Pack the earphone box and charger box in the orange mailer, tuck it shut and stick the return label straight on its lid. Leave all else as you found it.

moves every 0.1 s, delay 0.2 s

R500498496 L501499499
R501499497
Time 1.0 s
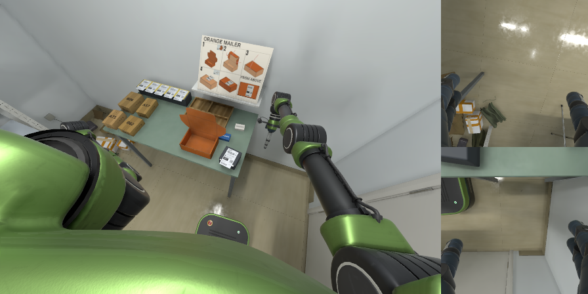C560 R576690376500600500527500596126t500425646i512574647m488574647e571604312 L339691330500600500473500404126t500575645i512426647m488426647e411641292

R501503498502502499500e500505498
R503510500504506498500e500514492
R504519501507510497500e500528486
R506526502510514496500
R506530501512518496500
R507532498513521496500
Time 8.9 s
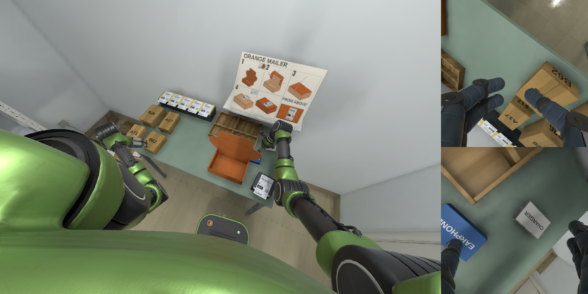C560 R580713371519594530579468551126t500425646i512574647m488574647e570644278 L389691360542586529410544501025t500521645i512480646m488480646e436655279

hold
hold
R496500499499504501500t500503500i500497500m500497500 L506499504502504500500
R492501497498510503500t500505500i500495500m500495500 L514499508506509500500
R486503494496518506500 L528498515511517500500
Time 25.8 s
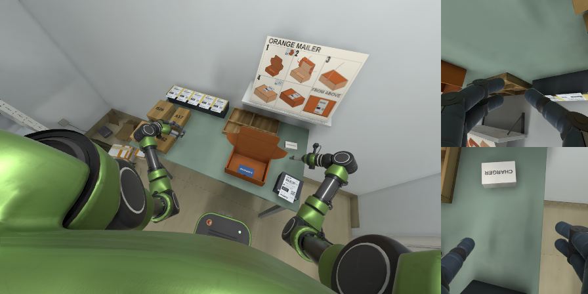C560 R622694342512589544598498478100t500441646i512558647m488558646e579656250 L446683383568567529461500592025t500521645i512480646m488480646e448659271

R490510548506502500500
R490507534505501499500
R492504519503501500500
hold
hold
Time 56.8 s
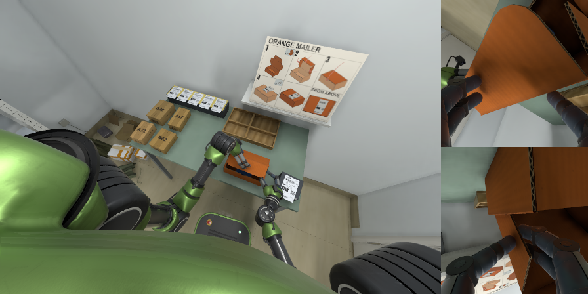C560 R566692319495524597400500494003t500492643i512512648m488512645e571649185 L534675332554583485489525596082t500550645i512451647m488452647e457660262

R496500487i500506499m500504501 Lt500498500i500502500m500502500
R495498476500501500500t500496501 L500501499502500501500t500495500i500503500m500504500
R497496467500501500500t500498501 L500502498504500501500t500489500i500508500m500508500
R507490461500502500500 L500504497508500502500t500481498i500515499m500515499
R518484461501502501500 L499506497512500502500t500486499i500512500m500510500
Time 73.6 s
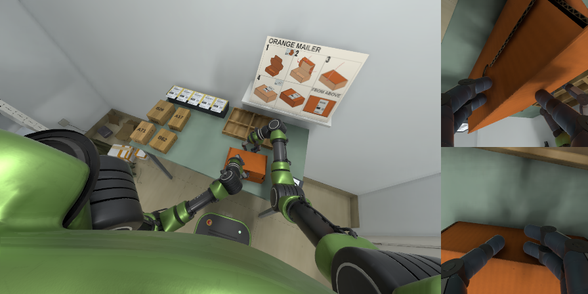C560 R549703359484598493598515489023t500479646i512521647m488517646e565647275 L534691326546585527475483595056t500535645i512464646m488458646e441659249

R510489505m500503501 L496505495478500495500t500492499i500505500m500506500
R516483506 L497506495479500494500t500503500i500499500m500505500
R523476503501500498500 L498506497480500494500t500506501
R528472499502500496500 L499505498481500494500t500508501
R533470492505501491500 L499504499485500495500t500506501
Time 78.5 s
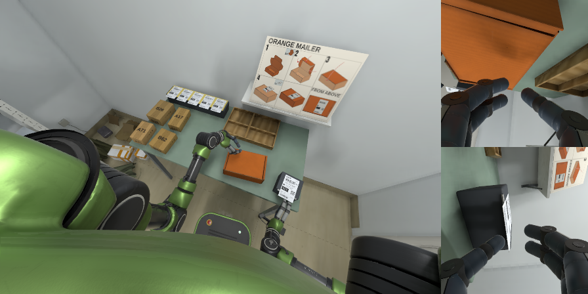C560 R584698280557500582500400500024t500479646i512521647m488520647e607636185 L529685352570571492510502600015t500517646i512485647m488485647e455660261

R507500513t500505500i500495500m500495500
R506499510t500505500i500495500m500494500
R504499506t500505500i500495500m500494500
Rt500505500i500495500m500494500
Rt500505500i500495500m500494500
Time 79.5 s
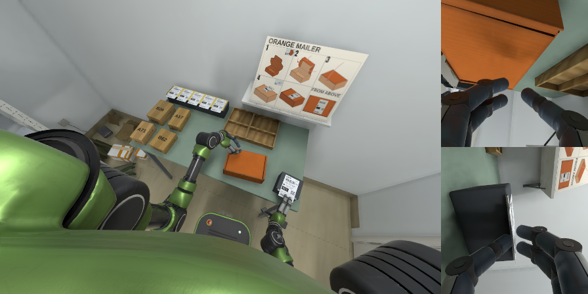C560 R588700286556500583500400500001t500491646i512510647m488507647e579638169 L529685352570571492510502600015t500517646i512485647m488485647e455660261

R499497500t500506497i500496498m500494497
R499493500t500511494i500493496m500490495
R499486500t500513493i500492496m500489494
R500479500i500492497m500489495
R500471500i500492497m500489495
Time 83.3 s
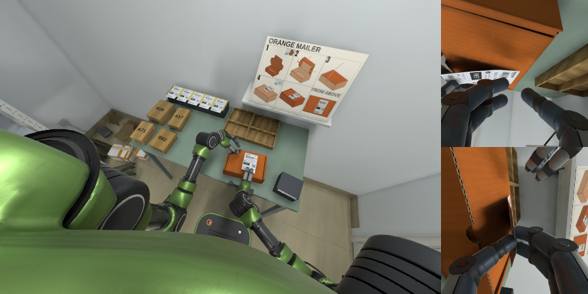C560 R543692321534521592506402520000t500494645i512506646m488506647e577656205 L529685352570571492509502600015t500517646i512485647m488485647e455660261

R501502501487498503500 L515507486
R500502501485499504500 L518508484500501500500
R501502502485499505500 L519509483
R500502502487500504500 L519510484
R500502501490500503500 L518511484
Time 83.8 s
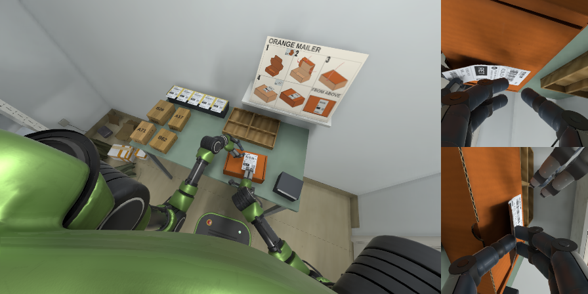C560 R543694321530542586511409540000t500494645i512506646m488506647e573657207 L537689346570571491510502599015t500517646i512484647m488485647e455660259

R500501501494500502500 L514513487
R500500500 L510515490
L505515495
Rt500508496i500494497m500491496 L502513497
R500498499t500503499i500498499m500497499 L500508499
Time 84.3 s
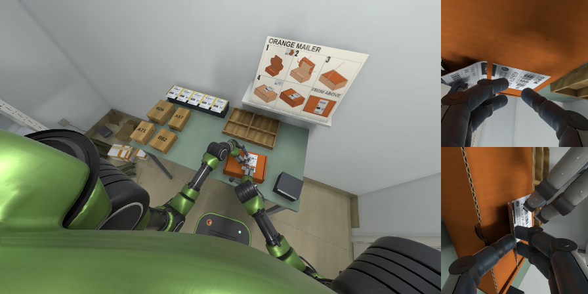C560 R543695322529548583513413547000t500494645i512506646m488506647e571658209 L542694342570571491510502599015t500517646i512484647m488485647e454660257

R500498500t500499500i500501500m500501500
R500497500t500498500i500502500m500502500
R500496501t500500499i500501500m500500499
R500496501t500499500i500502500m500501500
R501496501t500497499i500504500m500504500
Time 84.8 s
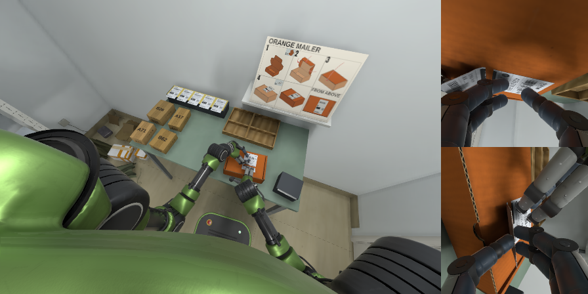C560 R543694323529548583513412546000t500491645i512508646m488507647e570658209 L542695342570571491510502599015t500517646i512485646m488485647e454660258

R500496501t500489499i500510500m500512500
R501496501t500494500i500503501m500505500
R501496501t500488500i500509501m500511500 Li500500502
R501496501i500505500m500505500
R501496501t500488500i500509500m500509500 Li500499502
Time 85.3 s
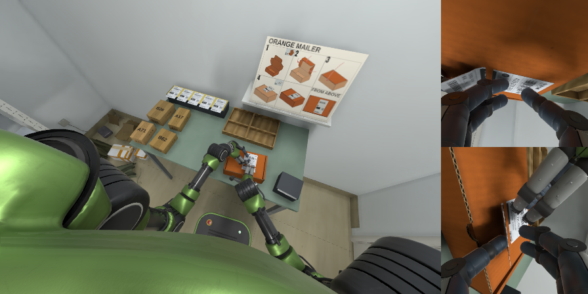C560 R544692323529548583513412546019t500480645i512516647m488516647e570658210 L542695342570571491510502599015t500517646i512485646m488485647e454660258

R501496502i500505500m500505500
R501496502t500491499i500507500m500507500
R501497502t500492499i500507500m500506500
R501497502t500493500m500506500
R500497502t500493500i500506500m500506500
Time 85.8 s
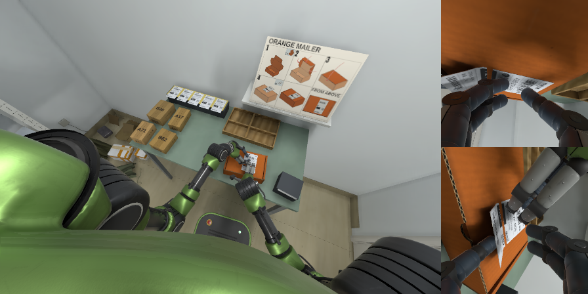C560 R544691324529548583514412546040t500468645i512524647m488525647e570658210 L542695342570571491510502599015t500517646i512485647m488485647e454660258

R500496502
R501496502t500494500i500506500m500505500 Li500498501
R501496502i500504500
R501497502t500496501i500506500m500505500
R501497502i500504500
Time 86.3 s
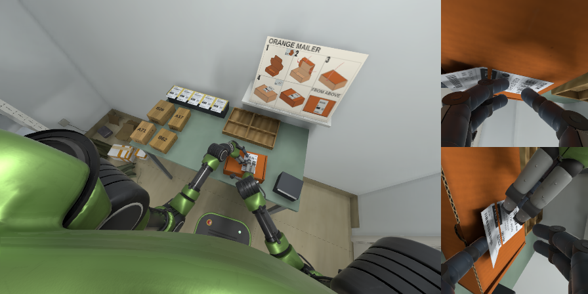C560 R544689325529548583514413546055t500460644i512532647m488532647e569658211 L542695342570571491510502599015t500517646i512485647m488485647e454660258

R501497502t500497501i500505500m500506500 Li500498501
R501496503m500504500
R501496503t500496500i500505500m500506500
R501496503t500497500i500504500m500504500
R501497502t500496500i500505500m500505500 Li500497502
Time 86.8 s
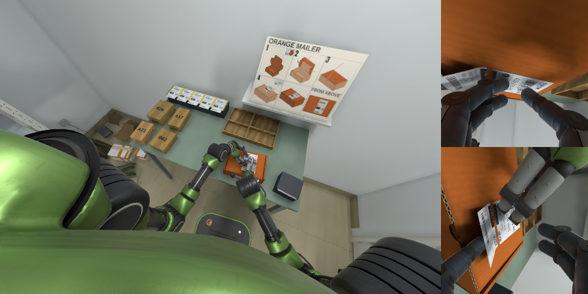C559 R544688325529549583514413547065t500456645i512538647m488538647e569658212 L542695342570571491510502599015t500517646i512485646m488485647e454660258

R501497502
R500497501
R499496496501500499500t500501500
R497495489503500499500t500503500
R496495484504500499500
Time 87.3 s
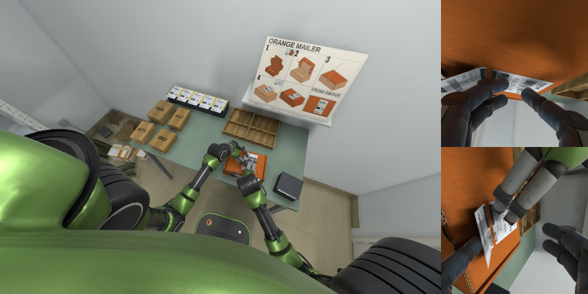C560 R544686326529548583513412546073t500453645i512542647m488543647e568659212 L542695342570571491510502599015t500517646i512485647m488485647e454660258

R495495483504500499500
R495496484504500499500
R495496486503500499500
R497498490502500499500
hold
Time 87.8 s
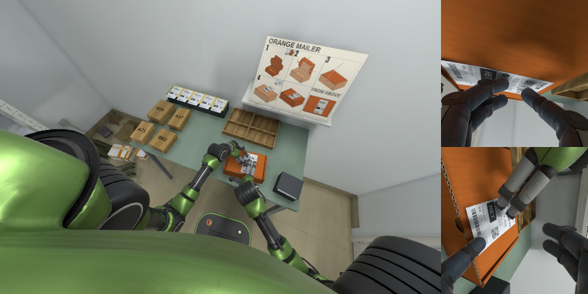C560 R542684319530543585512410541070t500455645i512542647m488543647e573657207 L542695342570571491510502599015t500517646i512485647m488485647e454660258

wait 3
Li500497502
hold
R500500501 Li500496502
hold
hold
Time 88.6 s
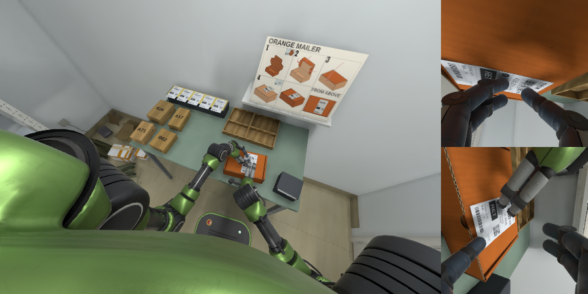C560 R542684318530542586511409541070t500455645i512542647m488543647e574657207 L542695342570571491510502599015t500517646i512485647m488485647e454660258

hold
R507497498 L500496499
R516493495 L501488500
R532487490501500500500 L508486507i500496501
R544483485502500500500 L516490515i500501499
R555480482504500499500 L521499520i500503499
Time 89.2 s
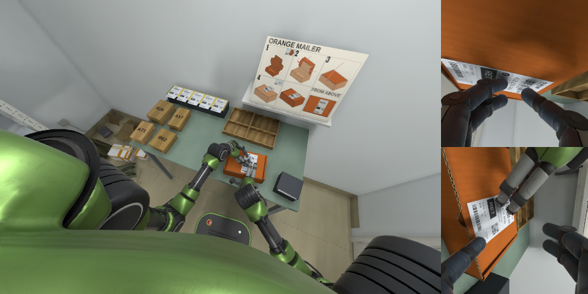C560 R547682317530542586511409541070t500455645i512542647m488543647e575656202 L542692342570571491510502599017t500517646i512481648m488485647e454660258

R560480481506500498500 L521506519i500503499
R560482481508500497500 L514510513
R557485481509500497500 L506512506
R545488484508501497500 L500509501
R532491488506501498500
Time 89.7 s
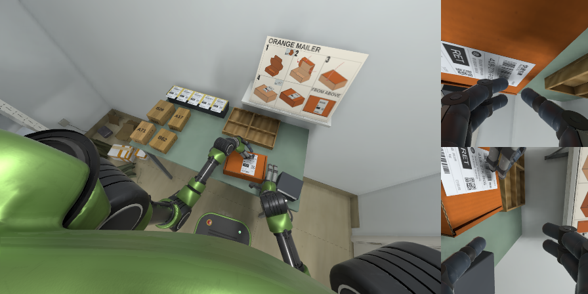C560 R569675310530536588510407535070t500455645i512542647m488543647e565648180 L549694349570571491511502599015t500517646i512484647m488485647e459660266

R518494494
L498505500
hold
L498503500
L498496500
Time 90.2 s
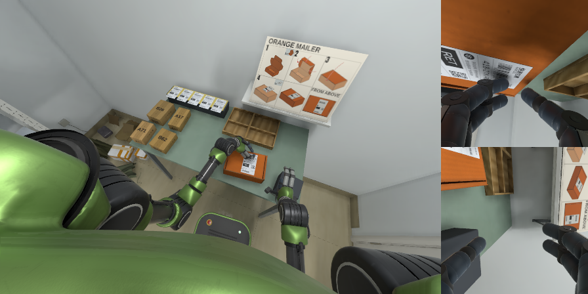C559 R580672307531529590508404528070t500455645i512542647m488543647e554645176 L550695350570571491510502599015t500517646i512484646m488485647e460660267

L498489498
L495488489
L493492478
L491501470
L492506471
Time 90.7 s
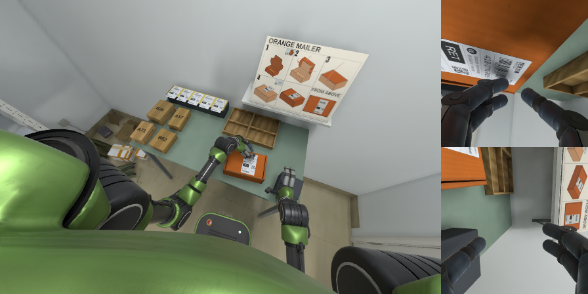C560 R580672307531530590508404528070t500455645i512542647m488543647e554645176 L549692348570571491510502599015t500517646i512484647m488485647e458660264

L494511480
L497512490
L499510497
hold
hold
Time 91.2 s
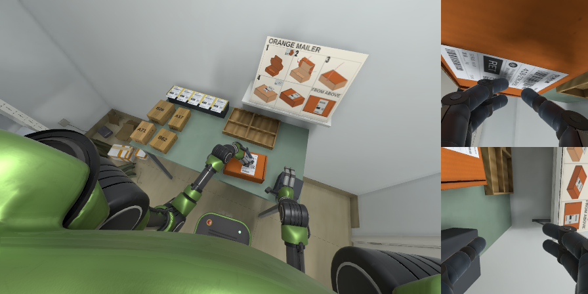C560 R580672307531529590508404528070t500455645i512542647m488543647e554645176 L547695340570571491510502599015t500517646i512484647m488485647e454660258

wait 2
L500503500
L500496500
L499488498
L497487489i500499501
L493492479
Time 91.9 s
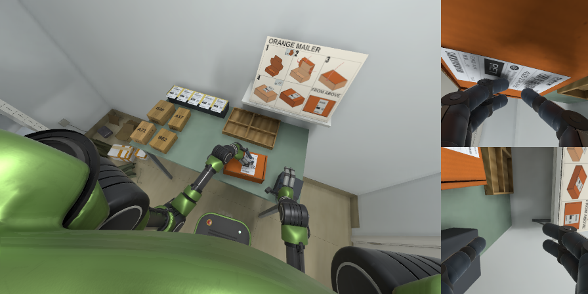C560 R580672307531530590508404528070t500455645i512542647m488543647e554645176 L547694339570571491510502599015t500517646i512485647m488485647e454660258

L491501472
L491507472
L495511481
L497513490i500501499
L499509498
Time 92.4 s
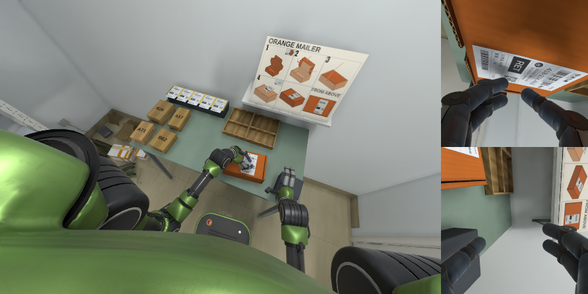C560 R580672307531529590508404528070t500455645i512542647m488543647e554645176 L544693331570571491510502599015t500517646i512484647m488485647e448660251

hold
L499504500
L499504500
Li500500501
L499502500
L499495501
L498487501
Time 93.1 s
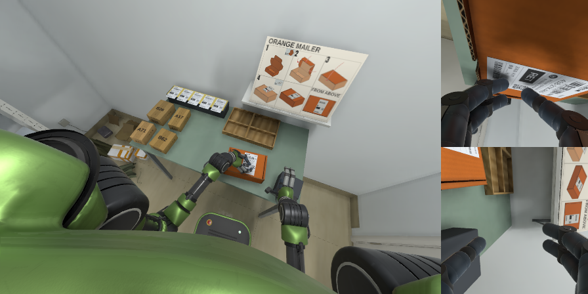C559 R580672307531529590508404528070t500455645i512542647m488543647e554645176 L544696329570571491510502599015t500517646i512485646m488485647e448660251

L494483502
L488482502
L477481503
L467477505t500504500i500496500m500496500
L458474507m500495500
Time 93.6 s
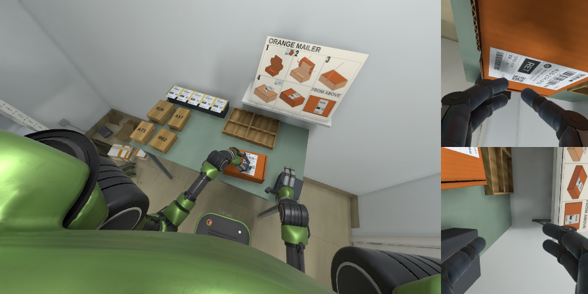C560 R580672307531529590508404528070t500455645i512542647m488543647e554645176 L540689330570571491510502599015t500517646i512484647m488485647e447660249

L454474509m500497500
L451476510t500506500i500494500m500494500
L449480510t500503500i500497500m500497500
L448482511t500508500i500491500m500491500
L448483512t500503500i500497500m500497500
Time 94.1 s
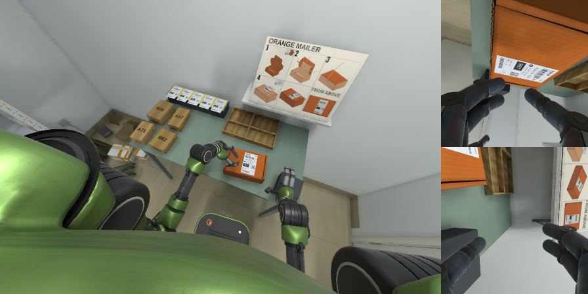C560 R580672307531529590508404528070t500455645i512542647m488543647e554645176 L520679334570571491510502599028t500523646i512478647m488478647e448659243

L449484512t500507500i500492500m500492500
L452485511
L462488509
L473491506
L485495503
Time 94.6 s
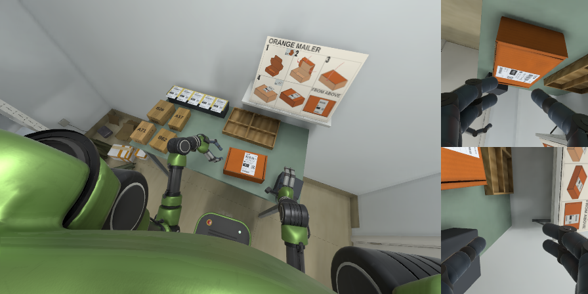C560 R580672307531529590508404528070t500455645i512542647m488543647e554645176 L499672339570571491510502599044t500531646i512470647m488470647e453659244

hold
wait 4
L500500500
hold
L501500500
hold
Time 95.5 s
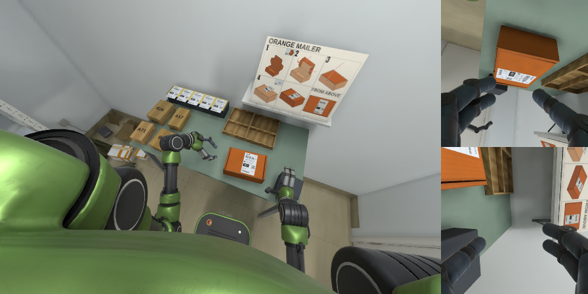C560 R580672307531529590508404528070t500455645i512542647m488543647e554645176 L496671340570571491510502599045t500531646i512469647m488469647e454659246

hold
hold
hold
hold
hold
hold
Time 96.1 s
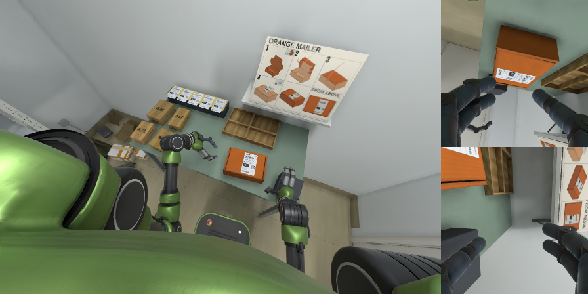C560 R580672307531529590508404528070t500455645i512542647m488543647e554645176 L496671340570571491510502599045t500531646i512469647m488469647e454659246

hold
hold
hold
hold
hold
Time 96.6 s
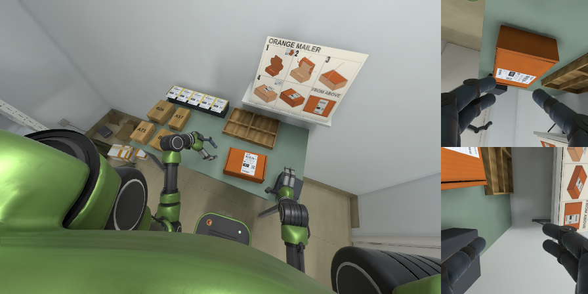C560 R580672307531529590508404528070t500455645i512542647m488543647e554645176 L496671340570571491510502599045t500531646i512469647m488469647e454659246

done
